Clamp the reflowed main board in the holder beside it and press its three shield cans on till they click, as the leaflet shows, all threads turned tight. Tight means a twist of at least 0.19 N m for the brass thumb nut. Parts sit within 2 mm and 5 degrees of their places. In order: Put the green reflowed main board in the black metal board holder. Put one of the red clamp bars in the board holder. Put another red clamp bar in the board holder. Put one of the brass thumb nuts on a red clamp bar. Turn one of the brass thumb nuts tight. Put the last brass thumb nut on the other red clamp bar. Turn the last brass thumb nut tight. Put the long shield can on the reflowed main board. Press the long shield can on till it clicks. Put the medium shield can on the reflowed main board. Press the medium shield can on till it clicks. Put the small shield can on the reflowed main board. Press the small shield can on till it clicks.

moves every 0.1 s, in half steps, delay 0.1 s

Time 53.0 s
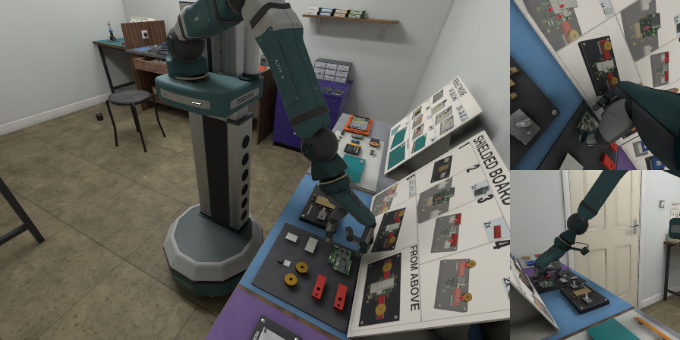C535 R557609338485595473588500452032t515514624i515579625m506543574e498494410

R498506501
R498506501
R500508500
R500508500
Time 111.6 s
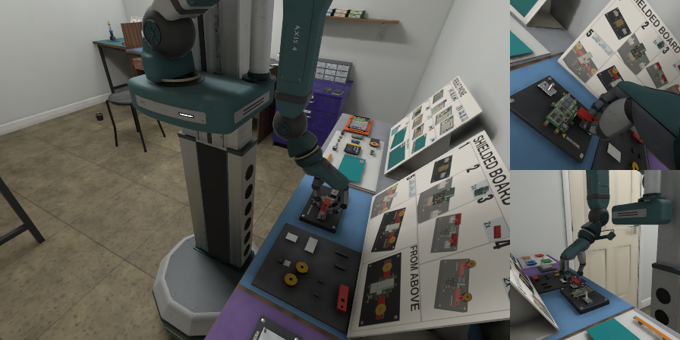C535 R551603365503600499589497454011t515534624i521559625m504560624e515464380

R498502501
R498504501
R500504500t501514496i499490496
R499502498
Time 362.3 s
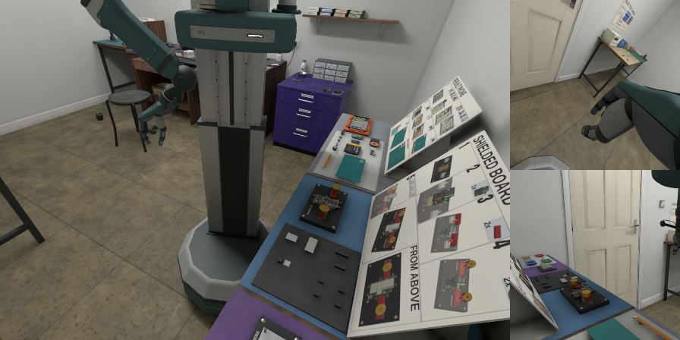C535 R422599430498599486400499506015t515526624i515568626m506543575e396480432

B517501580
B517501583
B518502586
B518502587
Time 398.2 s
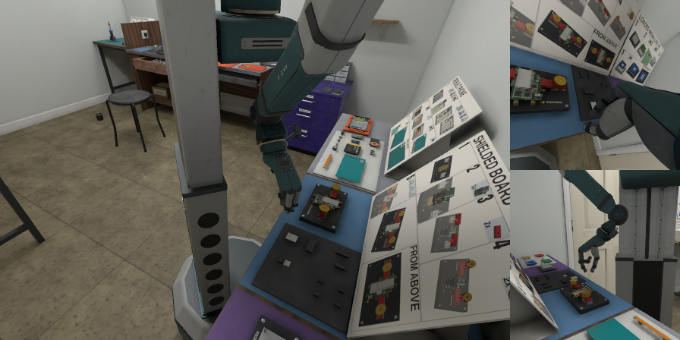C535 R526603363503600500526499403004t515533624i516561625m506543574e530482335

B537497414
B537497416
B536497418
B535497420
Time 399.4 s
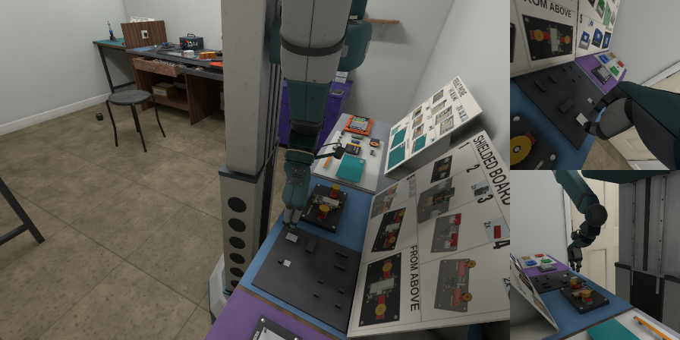C535 R528603349502600498463499407004t515533624i516561625m506543574e515482325

B517498462
B514499468
B511499475
R500500500 B507499481
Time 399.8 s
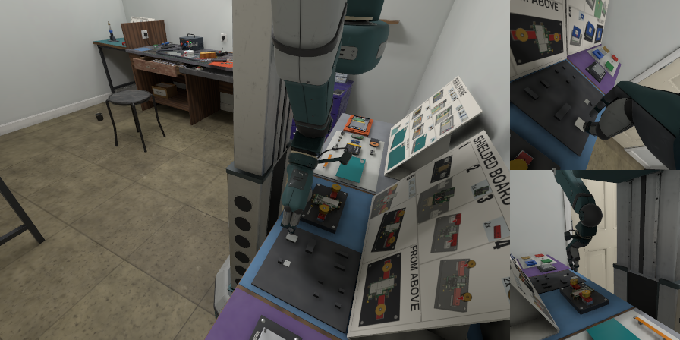C535 R528603347502600498454499411004t515533624i516561625m506543574e512482324

B504499487
R500500500500498500500
hold
hold
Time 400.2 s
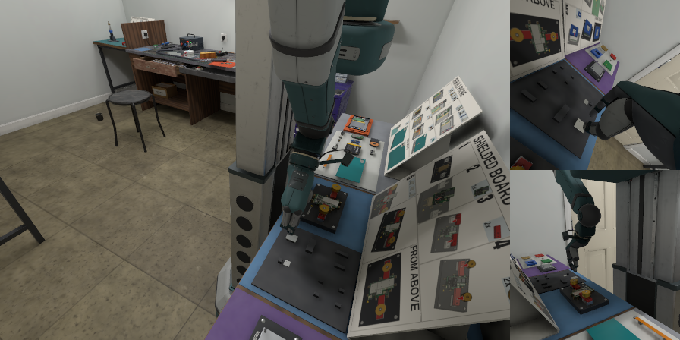C535 R528603347502600498453499412004t515533624i516561625m506543574e512482324

R500504500 B500500500
R500508500t500503499i500497499m500500499
R500512503500500500500t500502500i500498500m500501500
R500514503i500498500m500500499
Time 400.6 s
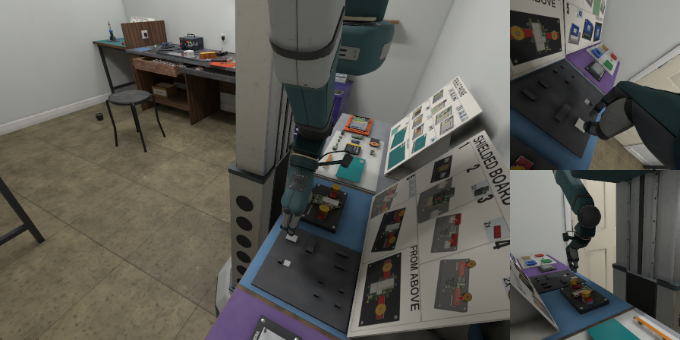C535 R528604347501600498453499412002t516535623i516559625m506543574e512484324

R500516500t500503499i500497499m500500497
R500516500t500500501i500500501m500500501
R500512500t500501500i500498500m500500501
R500508500t500503499i501497499m500500498
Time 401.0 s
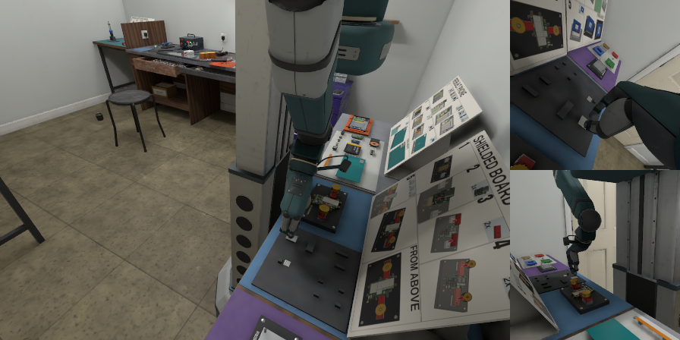C535 R528607347501600498453499412000t516536624i516558625m506543573e512486324

R500508500t500499500i500501500m500500501
hold
R501502502m500500502
hold
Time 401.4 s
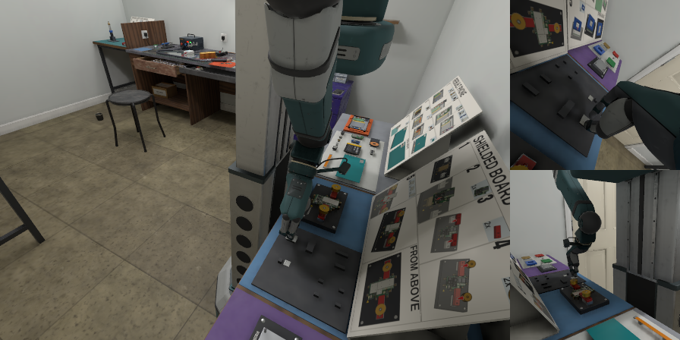C535 R528608347501600498453499412001t515535624i516559625m506544574e512488325

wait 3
R500502500
R501504502
hold
R500502500
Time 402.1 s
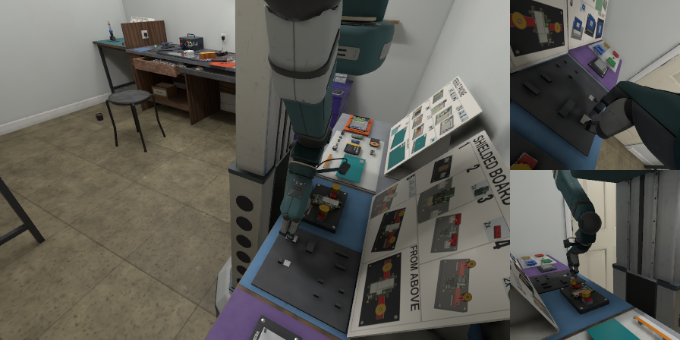C535 R528609347502600498453499412002t515535624i516559625m506544574e512488325

R499504498
R500504500
hold
R500502500
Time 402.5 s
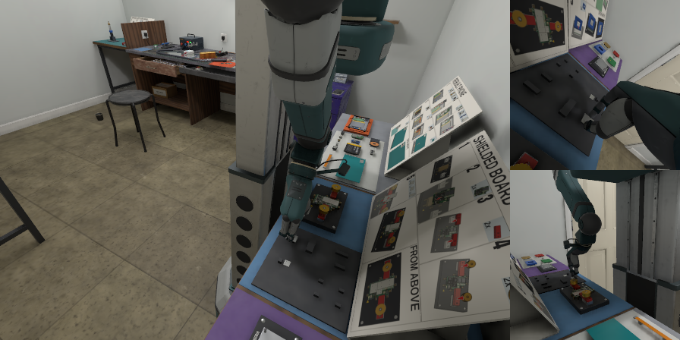C535 R528610347502600498453499412002t515535624i516559625m506544574e512489325

hold
hold
hold
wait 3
R499502498
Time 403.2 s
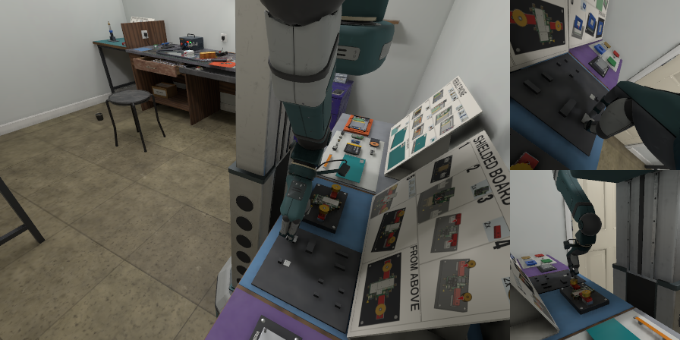C535 R528610347502600498453499412002t515535624i516559625m506544574e512489325

hold
hold
hold
Rt499504500i500496500
hold
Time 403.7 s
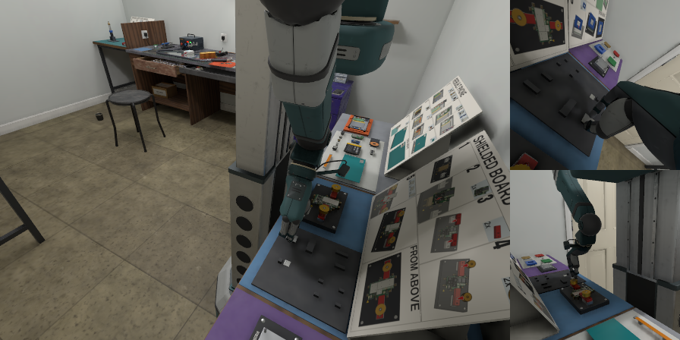C535 R528610347501600498453499412001t515535624i516558625m506544574e512489325

Rt500504500i501495500
Rt500505500i501494500
Ri501494499
Rt500505500
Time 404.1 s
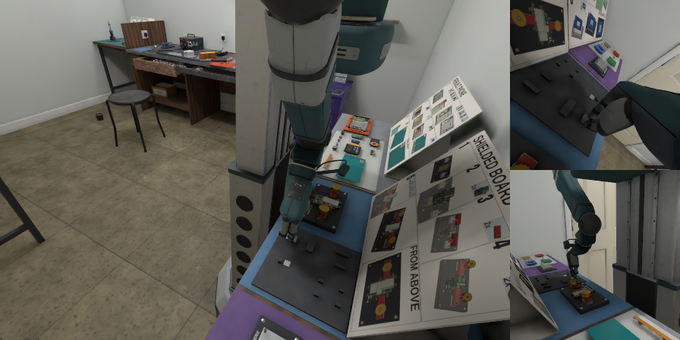C535 R528610347501600498453499412000t515538625i516554626m506544574e512489325

Rt500503498i500495498
Rt501506497i501493497m500500497
hold
Rm500500497
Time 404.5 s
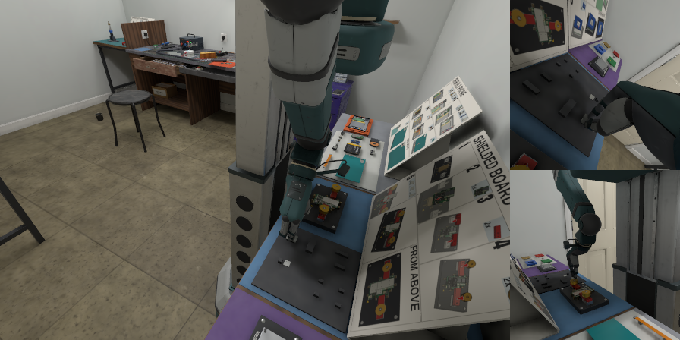C535 R528610347501600498453499412000t515537624i516554626m506544572e512489325

R501502502i501493498m500500497
hold
Rm500500497
hold
R500500500m500500497
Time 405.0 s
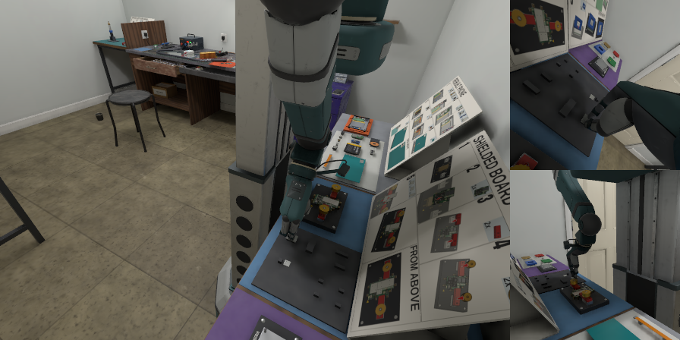C535 R528610347501600498453499412000t515538624i516554626m506544568e512489325

R500498500
R500496500
R500494500
R500492500
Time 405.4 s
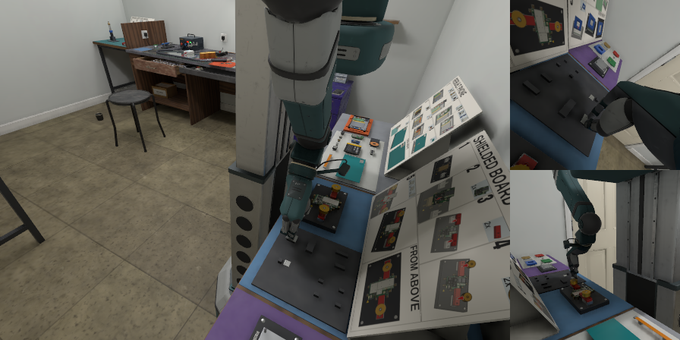C535 R528609347502600498453499412000t515538624i516554626m506544566e512488325

R500490500
R500490500
R500494500
hold
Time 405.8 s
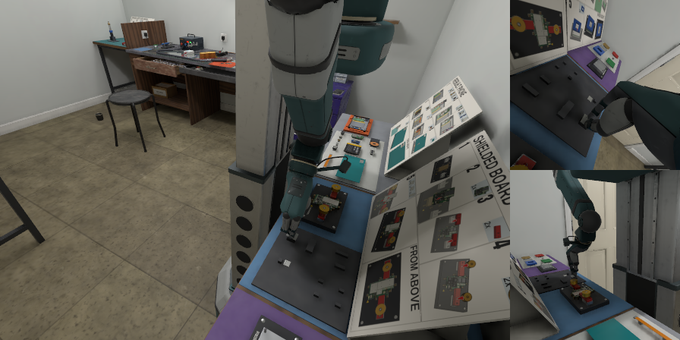C535 R528607347502600498453499412000t515538624i516554626m506544566e512487324

hold
hold
R500490497
R500480490
R498474471499498498500
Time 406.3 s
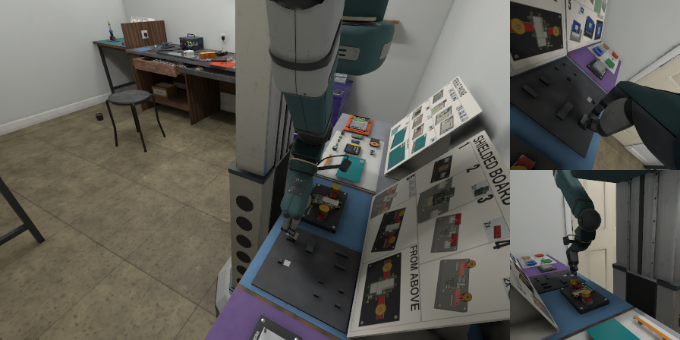C535 R528605346502600498453499412000t515538624i516554626m506544566e512484324

R497474454498500497500
R495474445496500495500
R495476445498500494500
R497480454498502494500
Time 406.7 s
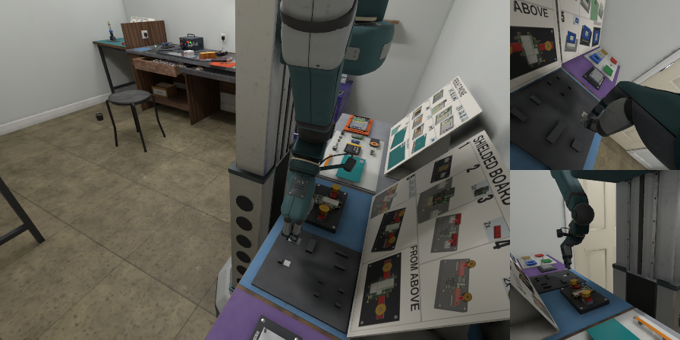C535 R527600336505600496453499412000t515538624i516554626m506544566e516472322

R499484463
R499488473499500498500
R499492483499500498500
R499496493
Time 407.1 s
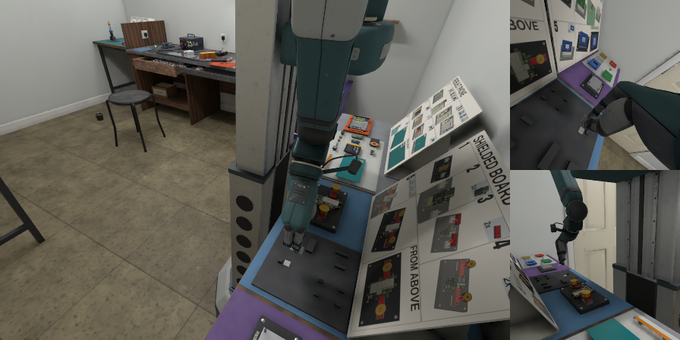C535 R527597329507600495453499412000t515538624i516554626m506544566e518466322

hold
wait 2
B499500503
B497500510
R500500500 B494500517
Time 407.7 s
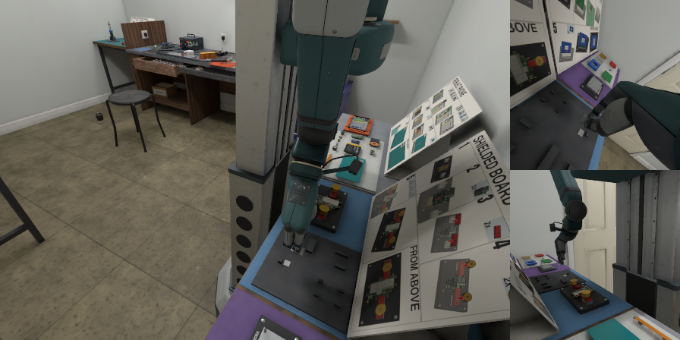C535 R527597329507600495453499412000t515538624i516554626m506544566e519466322

B491500524
B489500530
B487500537
B485499543
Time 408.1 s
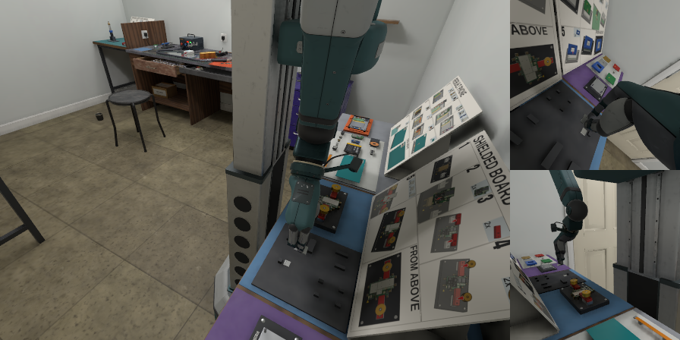C535 R529597330507600495459499409000t515538624i516554626m506544566e521466323

B483499550
R500500500 B481499555
B479499559
B477499564
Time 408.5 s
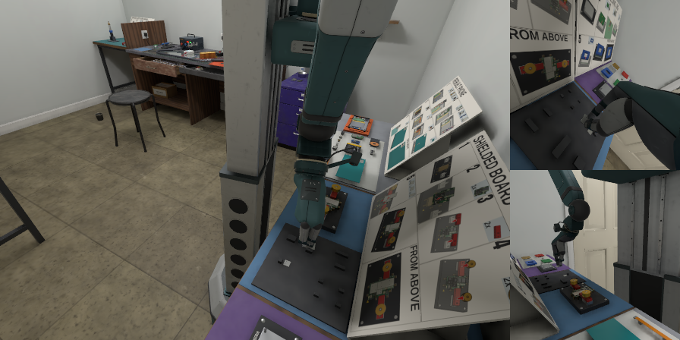C535 R534597333508600497473499404000t515538624i516554626m506544566e527466324

B475498569
B474498574
R501500502 B473498576
B472498579
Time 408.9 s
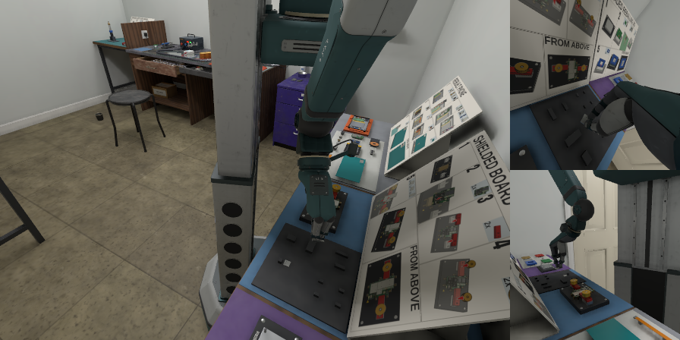C535 R540597338509600498495499400000t515538624i516554626m506544566e537466329

B472498582
B471497584
B470497586
B470497584
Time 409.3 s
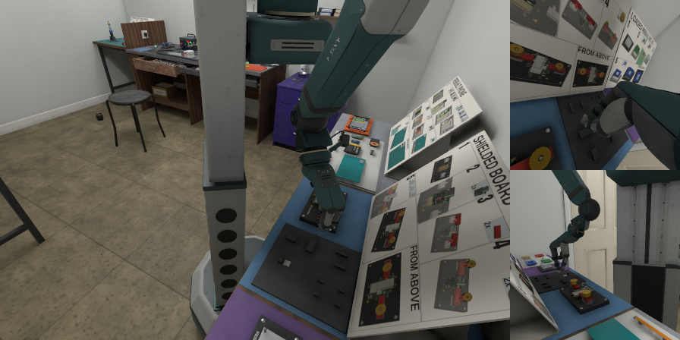C535 R546597346509600501520499402000t515538624i516554626m506544566e545466337

B470497584
B470497585
B470497584
B471497582
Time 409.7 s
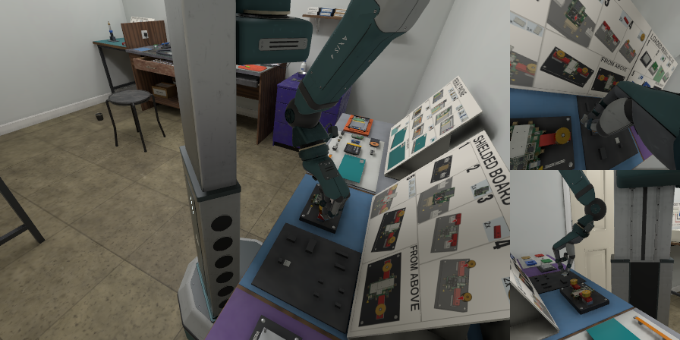C535 R549597354508600503541499409000t515538624i516554626m506544566e549466343

B472497580
B473498577
B473498574
B475498571
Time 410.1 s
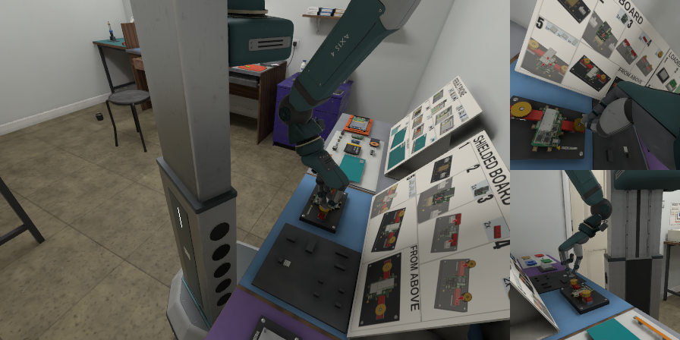C535 R550597364507600505564499423000t515538624i516554626m506544566e553466354

B477498568
B479498562
B480498557
B482498551
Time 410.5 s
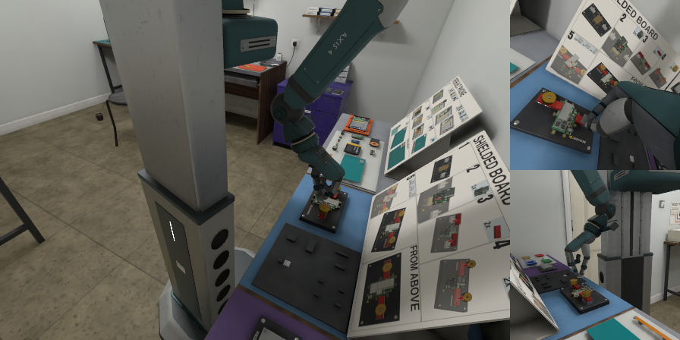C535 R549597370507600506577499436000t515538624i516554626m506544566e554466361

B484498546
B486499540
R503500500 B489499534
B491499527
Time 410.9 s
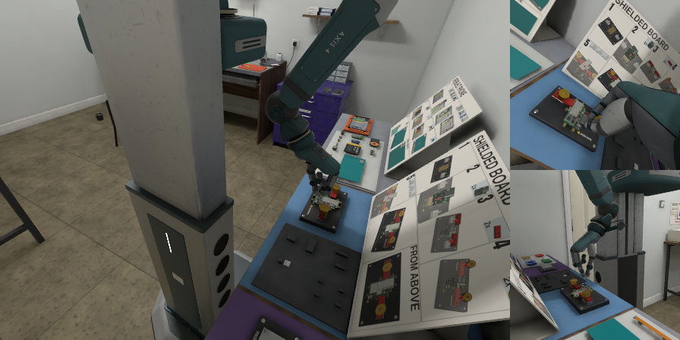C535 R548597375506600507585499448000t515538624i516554626m506544566e554466367

B493499521
B496499514
R499500498 B498499508
hold
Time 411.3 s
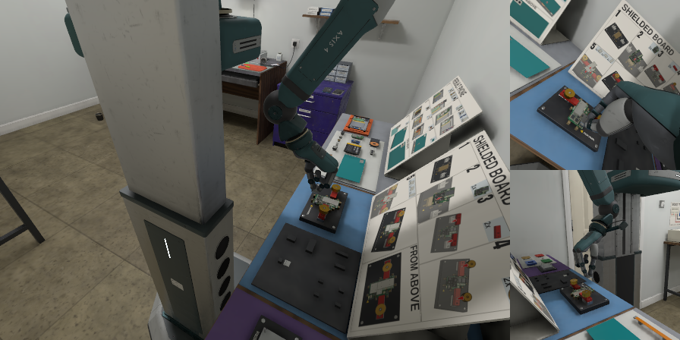C535 R547597377505600507588499452000t515538624i516554626m506544566e554466369

hold
hold
R504502502 B500500500
R509506505502500499500
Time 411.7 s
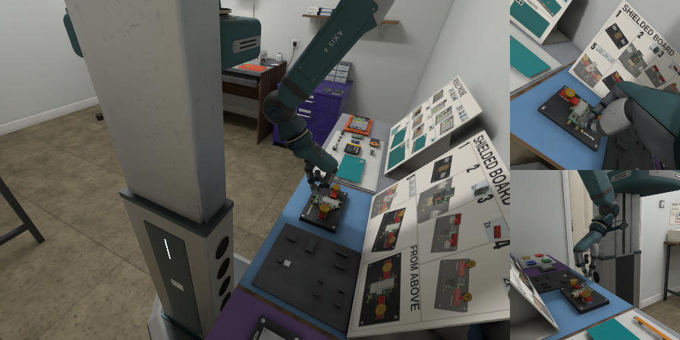C535 R547597377505600507588499452000t515538624i516554626m506544566e554466369

R512510509503500498500
R516512510503500498500
R515516509503500498500
R512518506
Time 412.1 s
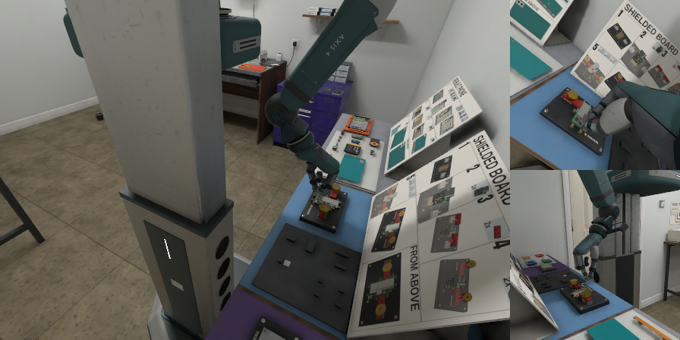C535 R550599378507599509588498452000t515538624i516554626m506544566e555469371

R507518502
R504516502
R503512500
R503508500
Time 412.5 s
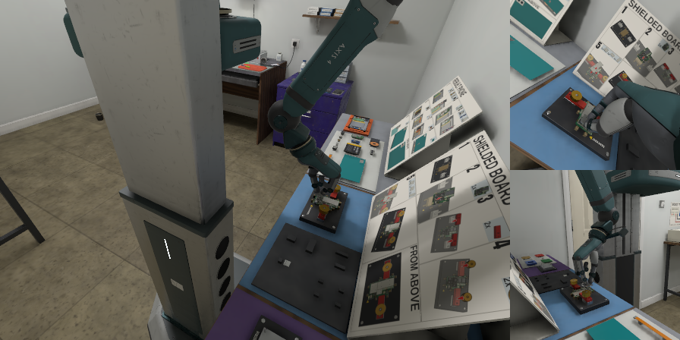C535 R551603379507599510588498452000t515538624i516554626m506544566e556472372

R500504500
hold
hold
hold
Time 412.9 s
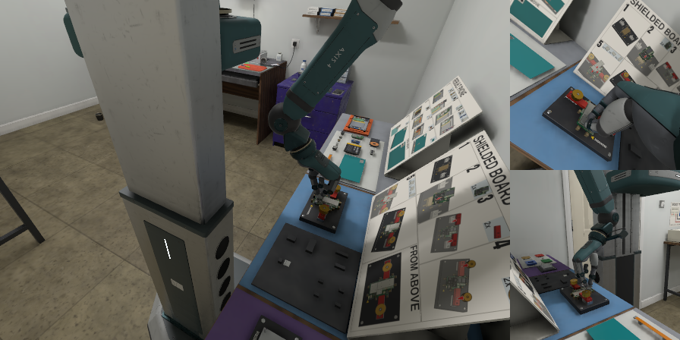C535 R551604379507599510588498452000t515538624i516554626m506544566e556472372

hold
R503502500
R503504500
R503504500
R503504500500498500500
R501506502
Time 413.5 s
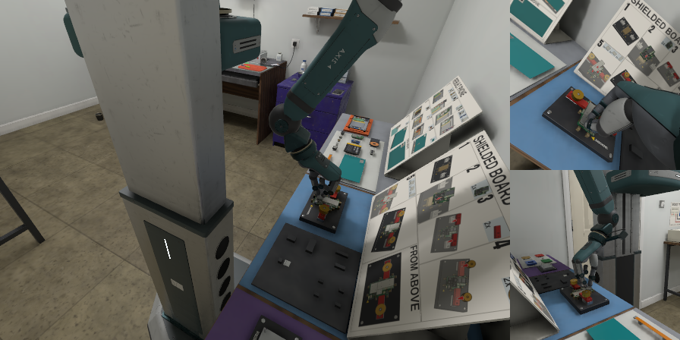C535 R552605379507599510588499453000t515538624i516554626m506544566e556473372

R500506500500500500500
R500504500
hold
R498502501
